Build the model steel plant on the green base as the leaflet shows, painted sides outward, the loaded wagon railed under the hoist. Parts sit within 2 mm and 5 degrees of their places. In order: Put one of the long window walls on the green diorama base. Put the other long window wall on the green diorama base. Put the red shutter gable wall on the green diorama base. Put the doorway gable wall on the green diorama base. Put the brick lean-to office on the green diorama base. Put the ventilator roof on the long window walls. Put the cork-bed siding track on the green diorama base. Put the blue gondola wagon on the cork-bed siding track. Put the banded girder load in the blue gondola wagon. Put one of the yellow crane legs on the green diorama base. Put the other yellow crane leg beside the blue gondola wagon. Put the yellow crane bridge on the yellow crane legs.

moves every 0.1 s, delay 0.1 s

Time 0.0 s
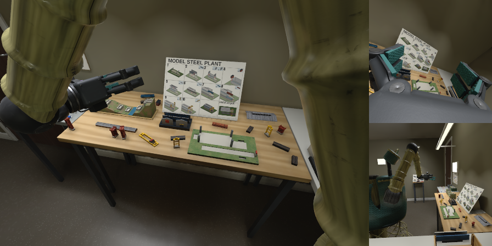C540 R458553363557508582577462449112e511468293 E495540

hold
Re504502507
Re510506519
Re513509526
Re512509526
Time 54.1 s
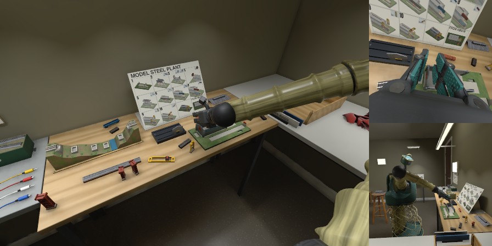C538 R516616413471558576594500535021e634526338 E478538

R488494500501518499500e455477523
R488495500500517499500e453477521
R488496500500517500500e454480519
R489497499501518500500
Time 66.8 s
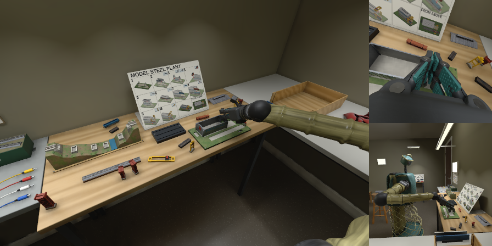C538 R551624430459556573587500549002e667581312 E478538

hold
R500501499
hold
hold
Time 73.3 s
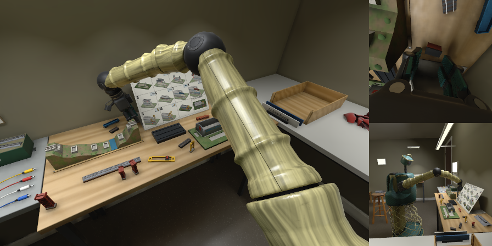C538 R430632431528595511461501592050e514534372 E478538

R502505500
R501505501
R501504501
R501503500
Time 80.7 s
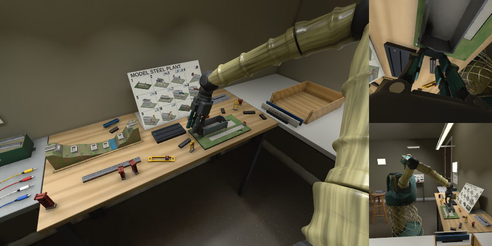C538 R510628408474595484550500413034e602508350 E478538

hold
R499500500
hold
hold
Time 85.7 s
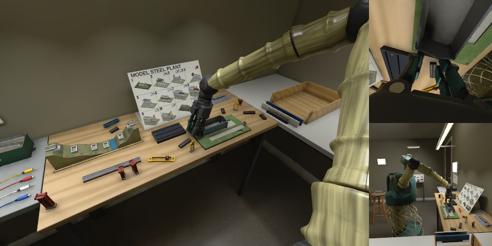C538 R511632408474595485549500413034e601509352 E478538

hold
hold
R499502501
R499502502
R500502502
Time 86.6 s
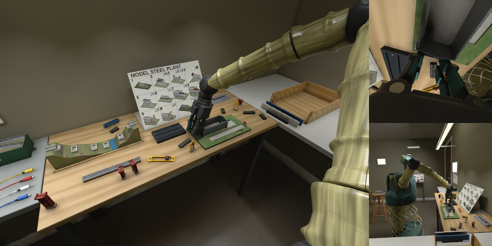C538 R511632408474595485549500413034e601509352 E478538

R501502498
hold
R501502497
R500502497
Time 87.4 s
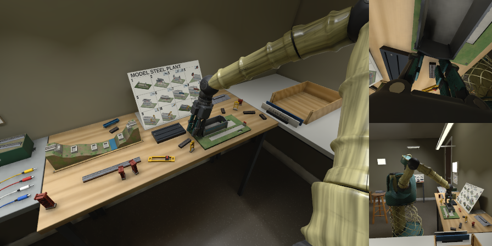C538 R511632407474595486549500413034e602509351 E478538

R497502497
hold
R499502498
R500502499
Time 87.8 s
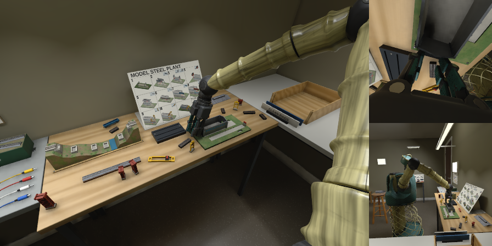C538 R510632407474595486549500413034e601509351 E478538

R500503499499499500500
R500503499500498500500
R500503499500498500500
hold
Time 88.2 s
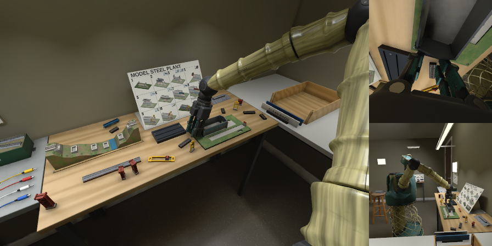C538 R510633407474595485551501414034e601509352 E478538

R499502500500499501500
R499503500
hold
R499503499499500501500
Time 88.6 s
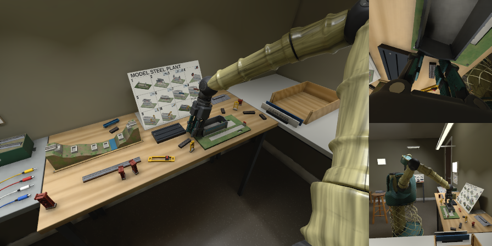C538 R510633407474595485552501415034e601510353 E478538

R499502499
hold
hold
R499502500
hold
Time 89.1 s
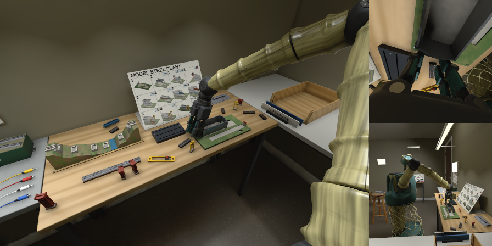C538 R510633407473595484552500415034e602510352 E478538

R499502498
R500502498
R499502498
R498502498499500501500
hold
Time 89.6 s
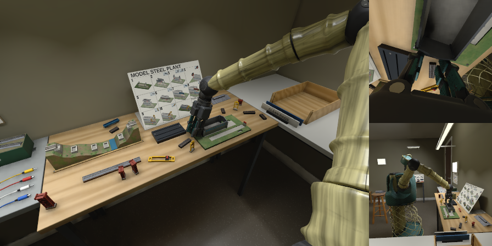C538 R510633407473595484552501415034e602510352 E478538

R497502498
hold
R497501499
hold
R497502500
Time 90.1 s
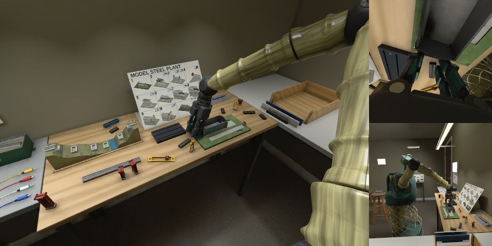C538 R510633407473595484552500414034e602510352 E478538

R498502500
hold
R499502500
R500502500
R500502499
R501502499
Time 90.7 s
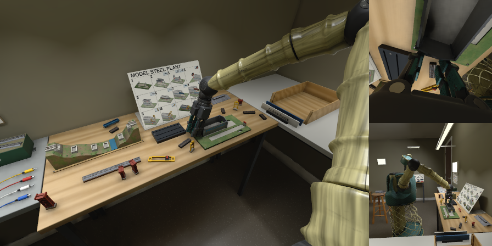C538 R510633408473595484552500414034e602511353 E478538

R501502498
hold
R501502497
R500502496
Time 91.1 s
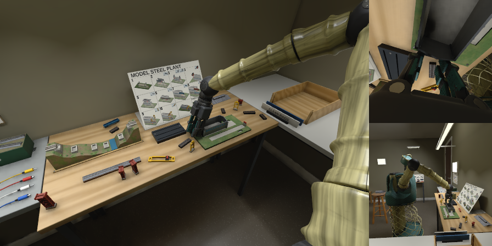C538 R510633407472595484552501415034e603511352 E478538

hold
hold
R499502497499499500500
R499502498
R499502500498498500500
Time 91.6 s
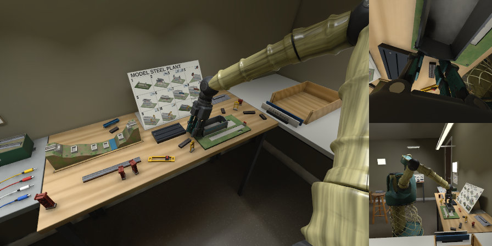C538 R510633407472595485552502415034e603511352 E478538

R499502501
R499502501500500500500
R499502501501502500500
R499502501500503500500
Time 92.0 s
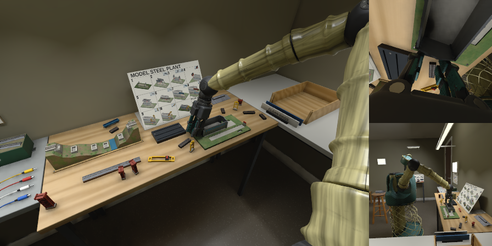C538 R510633408473595484552500415034e602511353 E478538

R499502500500503500500
hold
hold
R498502500
R498502501
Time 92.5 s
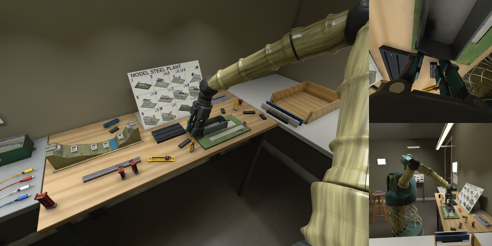C538 R510633408473595485549500413034e602510352 E478538

R497502501500500501500
hold
R496502503
hold
R499500500500500500500
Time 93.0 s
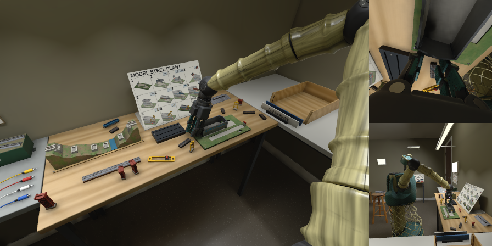C538 R510633408473595484549499413034e601510353 E478538

hold
hold
hold
hold
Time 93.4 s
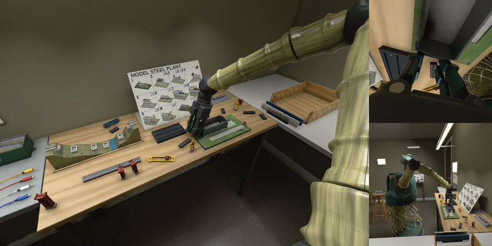C538 R510633408473595484549499413034e601510352 E478538

R499500500500500500500
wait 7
R500500500500500500523
hold
hold
hold
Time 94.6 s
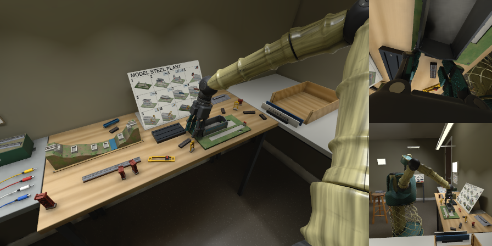C538 R510633408473595484549499413058e601510352 E478538

R499499499
R499493499
R499485500501500501500
R501475502501500500500
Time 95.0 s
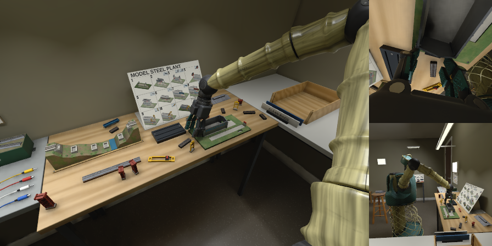C538 R510631407473595484549499413057e601510352 E478538

R502468504
R508470516502500496500
R516480532504499492500
R520487542505499490500
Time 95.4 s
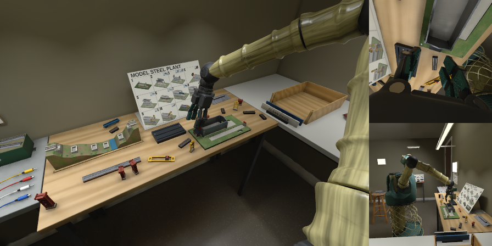C538 R513619413477596487549500413057e603505348 E478538

R522492545506499489500
R523494545507499489500
R524496544507499489500
R523498545507499489500
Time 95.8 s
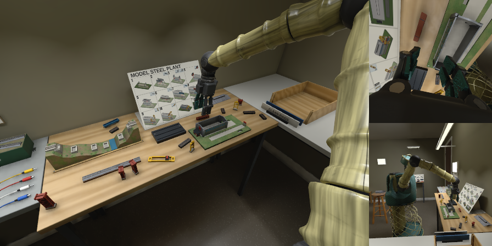C538 R523615433492600495551500414057e594502350 E478538

R523498545507499488500
R523499545507499488500
R523499545507499489500
R523500545507499489500e472507513
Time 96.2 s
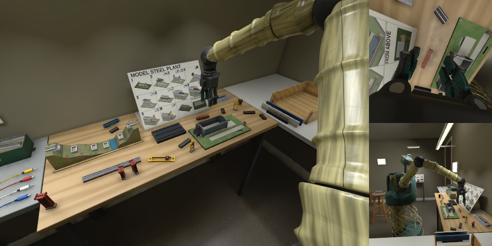C538 R533615453508600504552499415057e583504355 E478538

R524501545508499489500
R523501545508499489500
R523501545507499489500
R523503545507499488500
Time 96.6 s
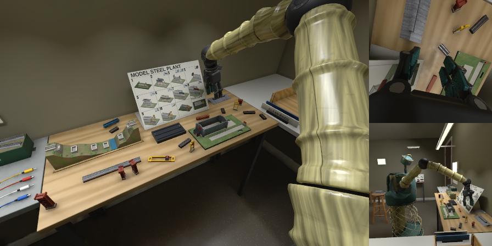C538 R543615473523596514553500415057e573508362 E478538

R522505545508499489500
R522506545508499489500
R523507544508499489500
R519511538507499490500
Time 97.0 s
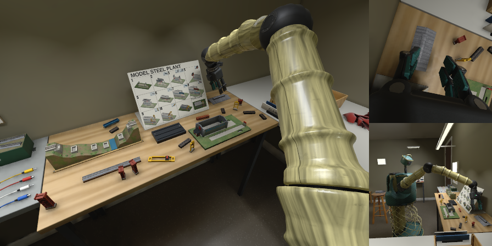C538 R553617493538589524554499416057e563519370 E478538

R514515528505499493500
R508515516504499496500
R503514505
R500510500
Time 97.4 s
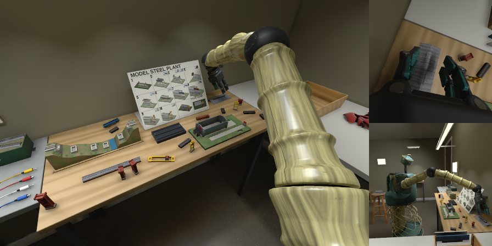C538 R559623503545585529554500416057e557531375 E478538

R499505499
R500502500500500499500
hold
hold
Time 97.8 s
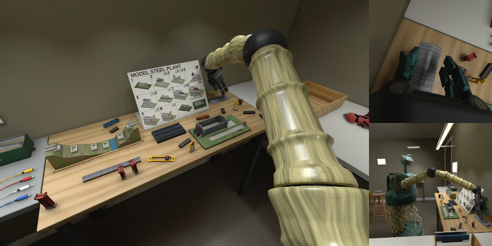C538 R559625503546584529554500416057e556533376 E478538

hold
R499500499500500500474
R499502500
R500504501500501500500
R500505502e495505502
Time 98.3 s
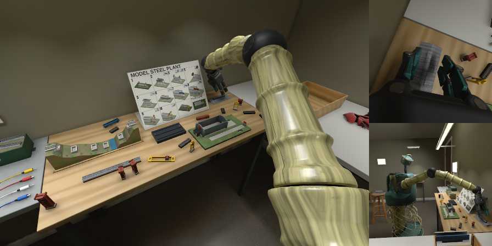C538 R558626503546584529554500416039e556533376 E478538

R500505502
R499504501
R499504500
R499504500
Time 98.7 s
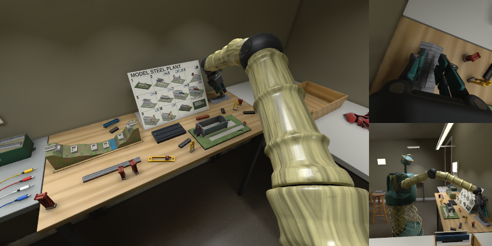C538 R559628504546584529554500416031e555535377 E478538

R499505500
R500505500
R500505499
R500505499
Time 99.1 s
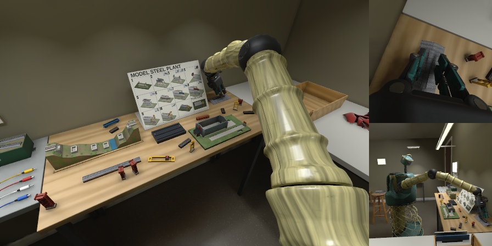C538 R559631504546584529554500416031e555537378 E478538

R499504500
R499503500
hold
R500500499
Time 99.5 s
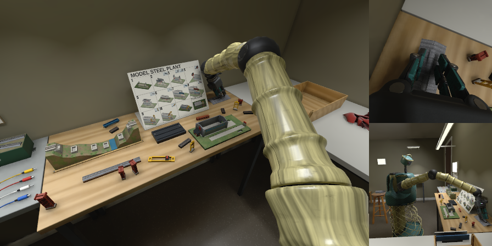C538 R559633504546584529554500416031e554538378 E478538

hold
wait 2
R500499500500501500477
hold
R499499499
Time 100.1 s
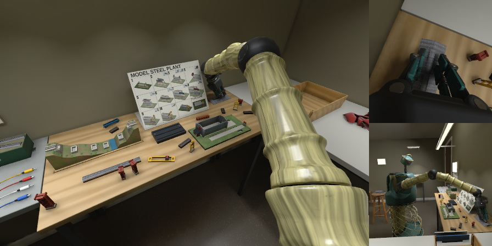C538 R559633504546584529553500415031e554538378 E478538

hold
hold
hold
R500496500
R500488500
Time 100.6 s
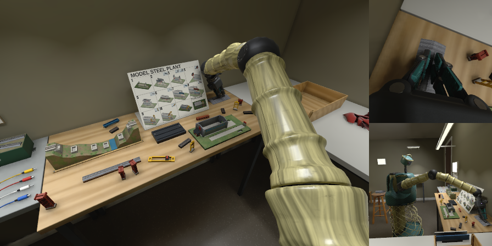C538 R559633504546584528553500415013e554538378 E478538

R499477499
R499466499
R499458499
R500452499
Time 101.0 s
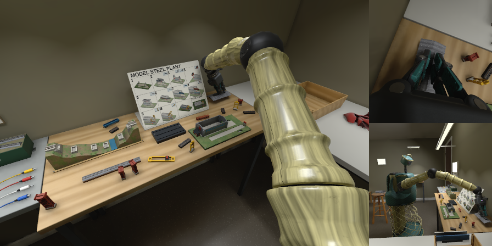C538 R559624504546584529553500415013e555534377 E478538

R499451495500500500500e501474489
R496452486
R493455476
R490461468
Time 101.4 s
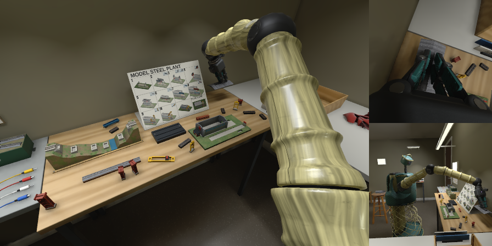C538 R558604501546584529553500415013e557521371 E478538

R488469462499501500500
R487476457
R486481454499502500500e502460469
R486486452
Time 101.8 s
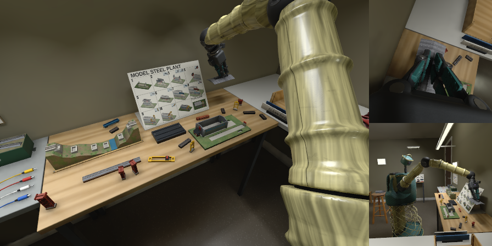C538 R553589485546584529553500415013e561502359 E478538

R486490451
R485494450499501500500
R485498450499502500500
R485502450
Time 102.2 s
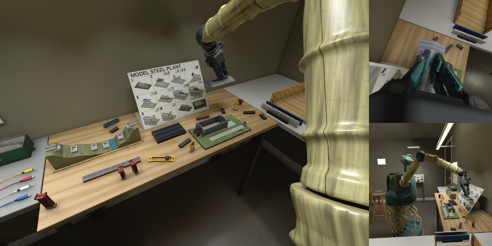C538 R547584464547584529552501415013e561486345 E478538

R485506451
R486510451499501500500
R486515453e491483479
R486521455499501500500
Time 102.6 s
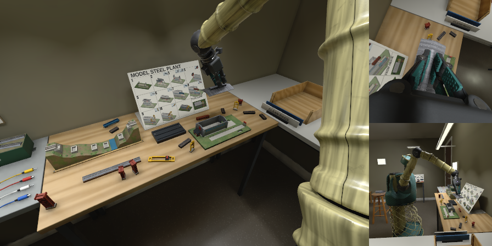C538 R542587442547583528551501414013e560476333 E478538

R488528460499502500500
R491537468
R494542478
R496539490
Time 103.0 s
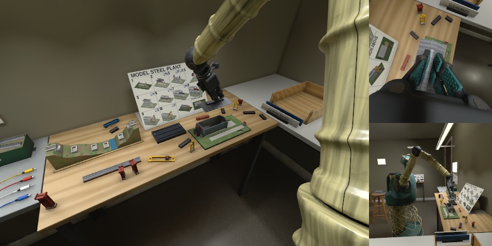C538 R537599425548583527549500413013e554472329 E478538

R498531497
R500523499
R500515499
R499508499
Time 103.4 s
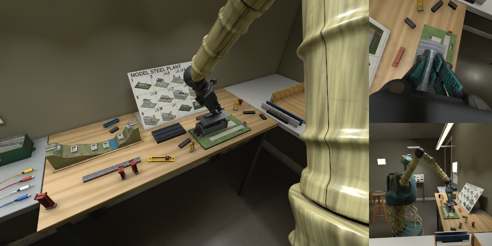C538 R536613422548584527549500413013e549477335 E478538

R499503499
R500501500
hold
hold
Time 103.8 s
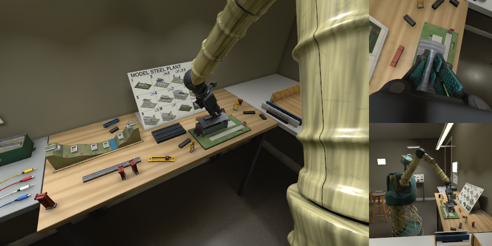C538 R536616422548584527549500413013e548478336 E478538

hold
hold
R500500499
R500502500
R500505500
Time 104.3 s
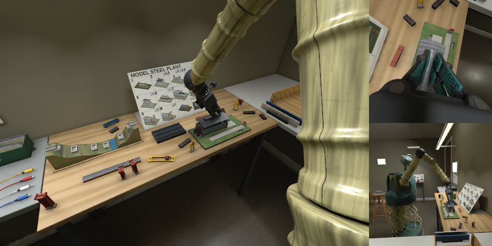C538 R536616422548584527549500413013e548478336 E478538

R500506500
R500505500499500500500
R500503500
R500502500
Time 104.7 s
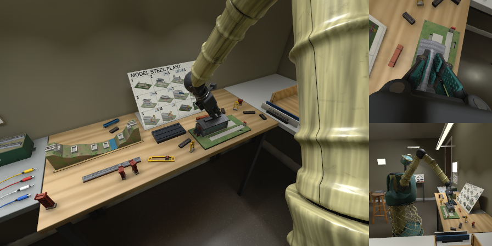C538 R536618422548584526549499413013e548479338 E478538

R499502499
R499502499
R500502499
R500503500
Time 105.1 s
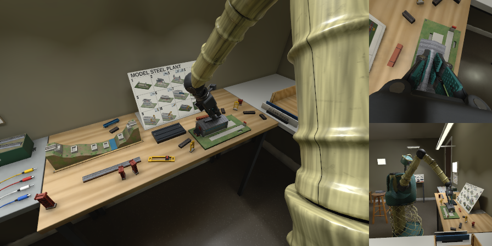C538 R536619422548584526549499413013e547479338 E478538

R500503500
R500502500
hold
R500501499
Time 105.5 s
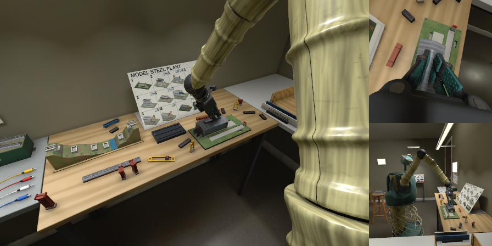C538 R536621422548584526549499413013e547480339 E478538

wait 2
R500500500
hold
R500500500500500500540
R500500500500500500540
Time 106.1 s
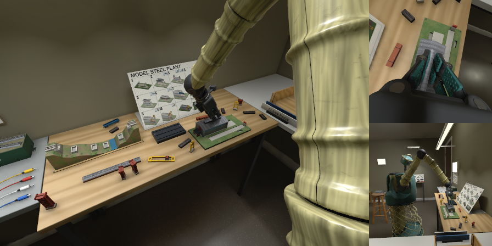C538 R536621422548584526549499413013e547480339 E478538

R500500500500500500540
R499500500500500500527
hold
hold
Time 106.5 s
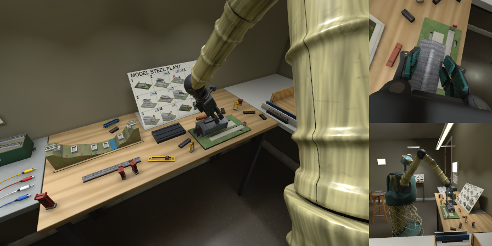C538 R536621422548584526549499413056e547480339 E478538

R500497500
R500491499
R497488498500498500500
R491489495501494499500
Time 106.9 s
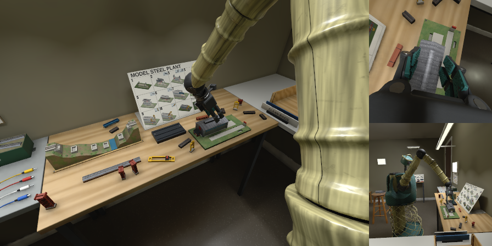C538 R536618422547584526550499413056e547479338 E478538

R486492493501490499500
R482494491500488499500
R483496490500489499500
R486497492501490499500
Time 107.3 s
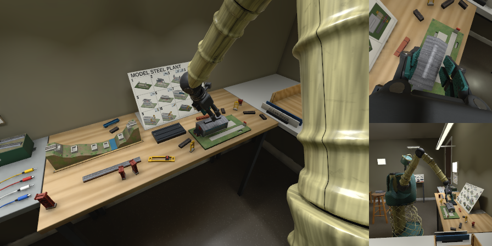C538 R530615419544583534562499422056e546476334 E478538

R488498494501492500500
R492499495500495500500
R495500497500497500500
R497500499500498500500
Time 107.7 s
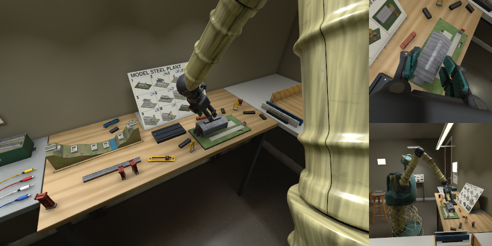C538 R525615416541582539570499429056e544473331 E478538

hold
hold
hold
hold
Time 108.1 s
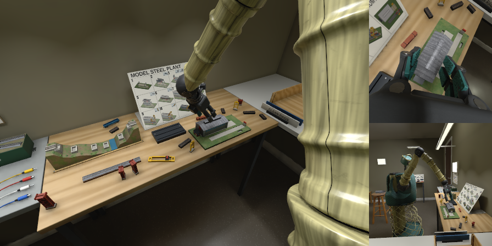C538 R525615416540582540571499430056e544473330 E478538

R495499497500497500500
R490498494500493500500
R485498491501489499500e490494490
R480498489502486499500e486493487
